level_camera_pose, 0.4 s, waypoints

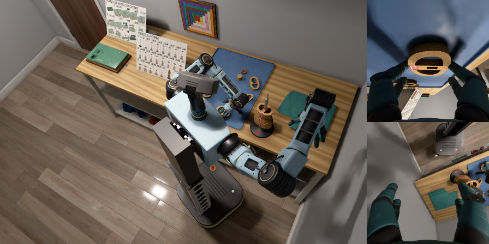R 338 1013 512, 0 100 0, -59 0 80, 112, tips 19 -66 131, 19 66 131, -19 66 131, -19 -66 131. L 18 1474 950, -50 81 30, -52 0 -86, 69, tips 18 44 131, 19 -41 131, -19 -51 131, -19 51 131. Base. Camera 1504, -14 85 51, 99 16 0
R584753378500600500441500580112t500500500i500500500m500500500r500500500 L504868487450581530448500414069t500500500i500500500m500500500r500500500 B500500500

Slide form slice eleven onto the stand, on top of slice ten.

L509844484442581511481500402054t500489500i500518498
